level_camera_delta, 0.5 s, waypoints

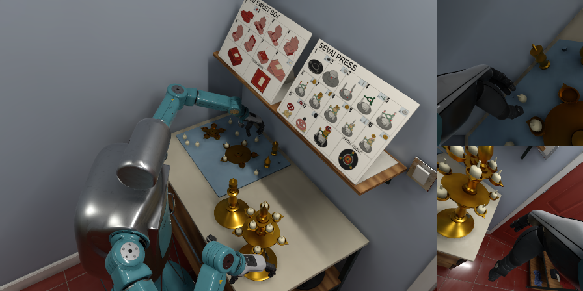R 92 1075 508, 0 100 0, 97 0 25, 96, tips 15 -12 123, 21 106 124, 4 106 125. L 171 1273 1358, 0 100 -1, -93 0 -36, 38, tips 15 -20 125, 24 -73 126, 6 -73 125. Base. Camera 1347, 0 71 71, 100 1 0

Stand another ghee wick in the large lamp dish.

R500500500 L518501507501516500501t500500500i500500500m500500500 B500500500
